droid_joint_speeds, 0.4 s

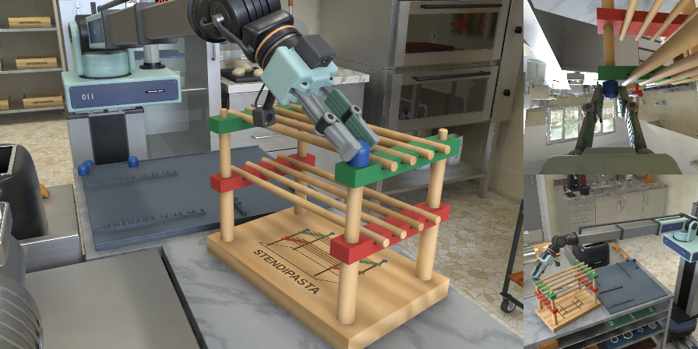R joints -5 96 285 285 19 -47 156, 1239 149 275, 73 30 -61, -37 93 0, 24. Torso joints 701. Base. Camera 1680 -160 437, -86 37 -36, 40 92 0

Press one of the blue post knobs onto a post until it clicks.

[0.00, 0.00, 0.001, 0.001, 0.00, 0.00, 0.00, 1.00, 0.000, 0.000, 0.000, 0.000]
